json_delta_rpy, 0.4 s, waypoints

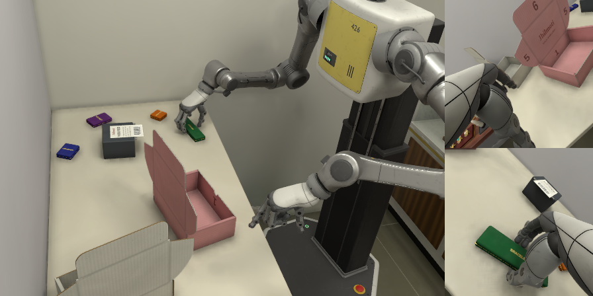R 444 -383 21, 0 0 -100, 100 10 0, 54, tips 13 16 134, 25 87 135, 7 87 135, -11 44 71. L 525 349 197, 8 -3 -100, -93 37 -9, 74, tips 9 10 133, 16 -113 134, 7 -47 80, -11 -43 71. Base. Camera 1066 1034 1037, -39 -72 -58, -90 43 7

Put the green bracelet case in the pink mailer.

{"right": {"grip": 0.40, "thumb": {"thumb_x": 0.4, "thumb_y": 5.4, "thumb_z": 0.0}, "index": {"index_x": 0.0, "index_y": -8.0, "index_z": 0.0}, "middle": {"middle_x": 0.0, "middle_y": -8.2, "middle_z": 0.0}, "ring": {"ring_x": 0.3, "ring_y": 0.1, "ring_z": -0.5}}, "left": {"position": {"x": -0.1, "y": 0.0, "z": -0.4}, "thumb": {"thumb_x": -0.3, "thumb_y": -0.6, "thumb_z": 0.1}, "index": {"index_x": 0.0, "index_y": 0.1, "index_z": 0.1}, "middle": {"middle_x": 0.0, "middle_y": 0.1, "middle_z": -0.4}, "ring": {"ring_x": 0.0, "ring_y": -0.3, "ring_z": -0.2}}}
